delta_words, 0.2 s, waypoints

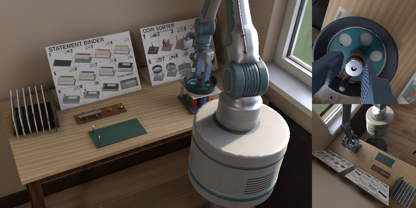R 229 922 1491, 0 100 0, -57 0 82, 36. Base. Camera 1076, 2 59 81, 100 -3 0

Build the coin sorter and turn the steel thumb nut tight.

R left 6 near 7 ccw 29 B500500500
